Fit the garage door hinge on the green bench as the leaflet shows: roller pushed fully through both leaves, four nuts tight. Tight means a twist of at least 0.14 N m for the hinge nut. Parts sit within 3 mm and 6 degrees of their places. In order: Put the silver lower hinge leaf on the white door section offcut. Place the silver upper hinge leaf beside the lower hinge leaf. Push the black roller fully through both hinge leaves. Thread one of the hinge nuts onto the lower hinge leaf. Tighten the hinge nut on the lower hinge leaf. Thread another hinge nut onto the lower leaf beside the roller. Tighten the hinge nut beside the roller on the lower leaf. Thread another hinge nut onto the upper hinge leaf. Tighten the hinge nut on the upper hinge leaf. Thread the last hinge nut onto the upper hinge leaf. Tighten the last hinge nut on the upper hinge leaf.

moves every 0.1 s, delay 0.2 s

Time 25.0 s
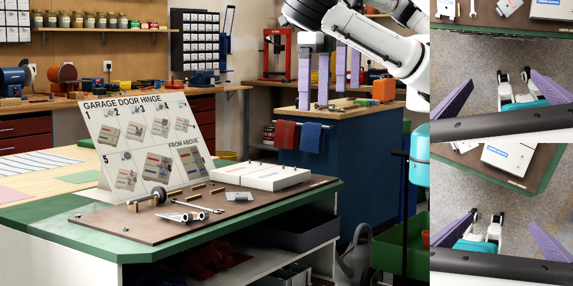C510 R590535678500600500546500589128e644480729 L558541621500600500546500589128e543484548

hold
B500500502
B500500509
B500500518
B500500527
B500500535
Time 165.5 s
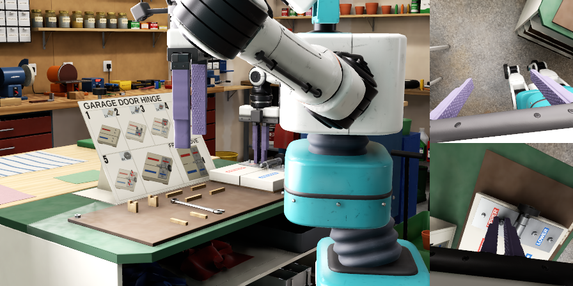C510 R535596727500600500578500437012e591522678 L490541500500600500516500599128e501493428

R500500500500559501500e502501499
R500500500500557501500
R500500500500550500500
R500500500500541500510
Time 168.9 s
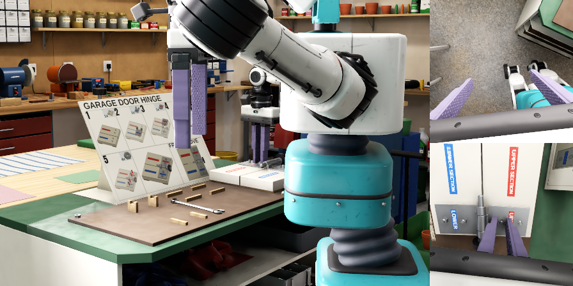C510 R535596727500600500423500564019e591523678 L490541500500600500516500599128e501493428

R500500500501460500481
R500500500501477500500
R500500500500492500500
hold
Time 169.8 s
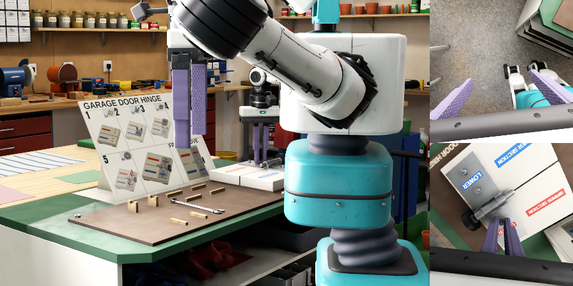C510 R535596727500600500401500486012e591522678 L490541500500600500516500599128e501493428

R500500500500559500500
R500500500500559500500
R500500500500558500500
R500500500500558500500e499502500
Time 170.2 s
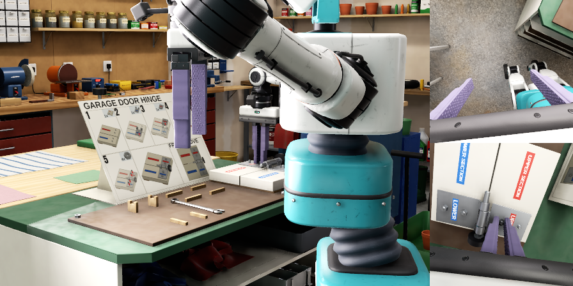C510 R535597727500600500431500572012e591522678 L490541500500600500516500599128e501493428

R500500500500558501500
R500500500500559501500
R500500500499559500500
R500500500499558500500e500502499
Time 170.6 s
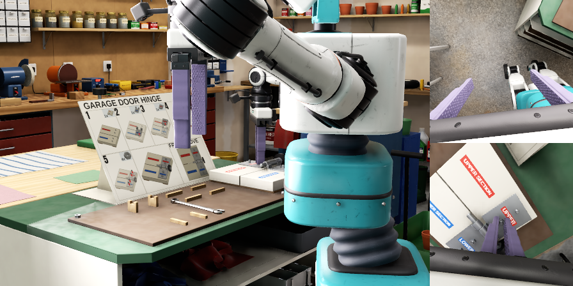C510 R535597727500600500501500600012e591523678 L490541500500600500516500599128e501493428

R500500499500558500500
R500500499500559500500
R500500499499559501500
R500500499499558501500
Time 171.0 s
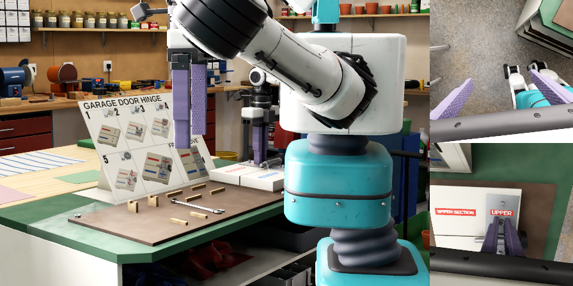C510 R535597727500600500585500552012e591522678 L490541500500600500516500599128e501493428

R500500499500558500500e499503500
R500500499500558500500
R500500499499558501500
R500500499499555501500
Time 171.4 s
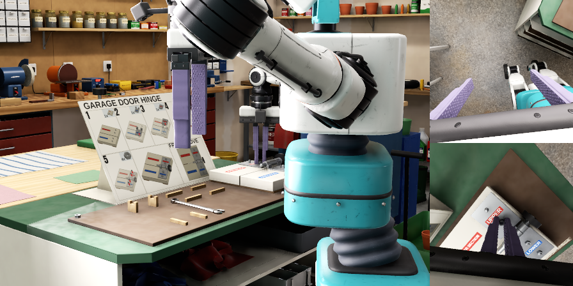C510 R535597727500600500597500476012e591523678 L490541500500600500516500599128e501493428

R499500499500548500500
R500500500500529500500
R500500500
hold
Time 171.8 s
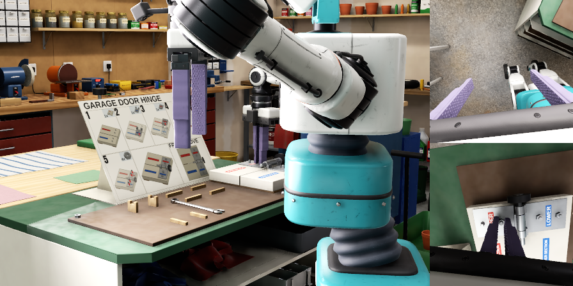C510 R535597727500600500550500414013e591522678 L490541500500600500516500599128e501493428

R500500500500501500500
hold
R500500500500501500510
R501500500500501500507
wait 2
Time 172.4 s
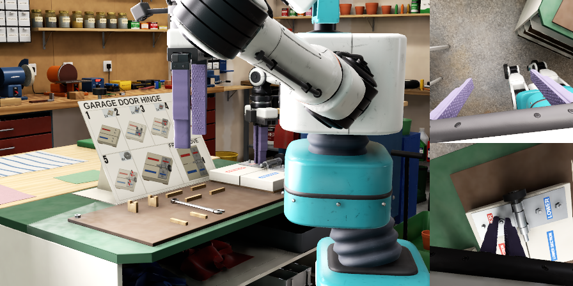C510 R534597727500600500543500410013e591522678 L490541500500600500516500599128e501493428

R500500500
hold
R499498500
R500485500e500503500
R499472499500499500500e502503499
